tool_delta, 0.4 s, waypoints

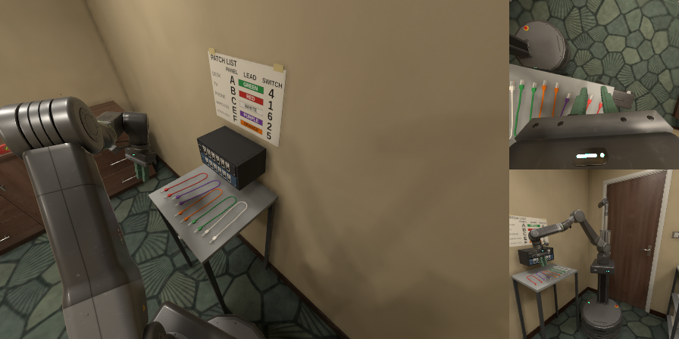R -456 547 560, -18 95 -26, -89 -4 46, 24. Base. Head -67 42. Camera 718, 0 67 74, 100 0 0

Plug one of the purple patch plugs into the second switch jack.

R417437514486509546500 B500500500
